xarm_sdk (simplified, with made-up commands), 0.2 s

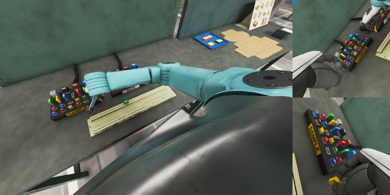R 481 -22 91, 8 -16 -98, 93 36 2, 4, tips 15 37 124, 24 55 125, 7 56 125. L 365 302 238, 0 0 -100, -91 42 0, 0, tips 33 -78 95, 29 -110 121, 6 -40 64. Base. Camera 110 -42 528, 43 -33 -84, -61 -80 0
right.set_servo_cartesian([481.2, -21.9, 90.6, 178.7, 10.1, 110.6])
right.set_gripper_position(34)
right.move_thumb(15.4, 36.6, 123.7)
right.move_index(24.0, 55.2, 125.0)
right.move_middle(6.6, 55.7, 124.5)
left.set_servo_cartesian([364.8, 302.5, 237.8, 180.0, 0.0, -114.9])
left.set_gripper_position(0)
left.move_thumb(32.6, -78.2, 94.7)
left.move_index(28.7, -109.6, 121.3)
left.move_middle(5.6, -39.9, 63.7)
base.move(0.0, 0.0, 0.0)

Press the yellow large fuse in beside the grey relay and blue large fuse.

right.set_servo_cartesian([498.0, -41.4, 95.1, 178.2, 9.8, 119.5])
right.set_gripper_position(0)
right.move_thumb(17.4, 52.2, 117.6)
right.move_index(22.2, 47.1, 121.8)
right.move_middle(5.6, 49.4, 121.6)
left.set_servo_cartesian([364.8, 302.4, 237.9, 180.0, 0.0, -114.9])
left.move_thumb(32.5, -78.4, 94.7)
left.move_index(28.6, -108.7, 121.3)
left.move_middle(5.5, -40.3, 64.0)
